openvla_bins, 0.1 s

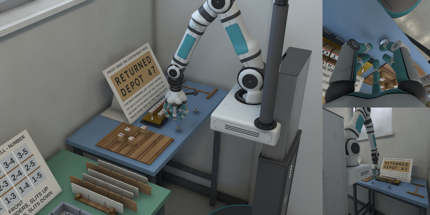R 71 41 2164, 1 86 52, -69 38 -62, 36, tips 0 -27 146, 24 -8 146, 15 20 145, -15 21 145, -23 -8 145. Base. Camera 1220, -1 -86 -51

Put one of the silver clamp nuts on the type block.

129 131 126 128 121 124 65 128 128 128 128 128 128 128 128 128 128 128 128 128 128 128 128 128 128
